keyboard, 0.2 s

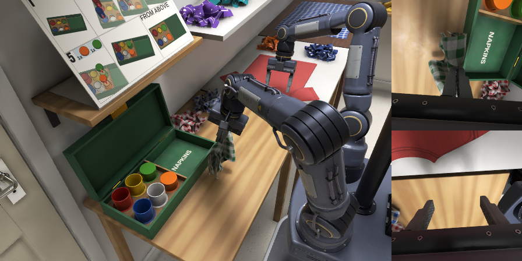R 299 694 1100, -17 94 -30, 87 0 -49, 80. L 31 639 724, -26 96 14, -86 -29 42, 3. Base. Camera 802, -5 64 77, 100 8 0

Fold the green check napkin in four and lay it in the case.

L> a8 s8 e3 j1
